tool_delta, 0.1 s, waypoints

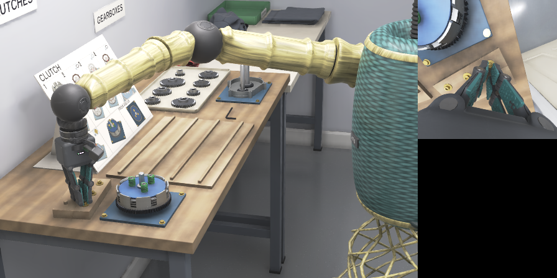R -327 751 1460, -1 100 0, -83 0 -56, 8. Base. Camera 793, -1 39 92, 100 3 0

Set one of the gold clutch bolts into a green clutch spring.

R500499485500499499492 B500500500
